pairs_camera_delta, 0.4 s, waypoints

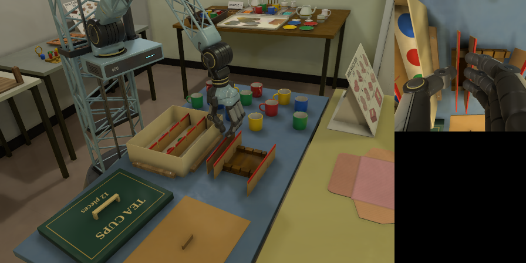R 111 -13 1268, 16 87 48, 86 12 -50, 12, tips 0 -19 175, 30 17 177, 0 17 178, -30 17 178. Base. Camera 767, -8 -85 -52

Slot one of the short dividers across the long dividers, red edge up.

position x=-9 y=+36 z=-2 grip=-6 thumb thumb_x=+0 thumb_y=+4 thumb_z=-1 index index_x=+0 index_y=-3 index_z=+0 middle middle_x=+0 middle_y=-4 middle_z=+0 ring ring_x=+0 ring_y=-3 ring_z=+0 | base forward=+0 left=+0 turn_left=+0.0
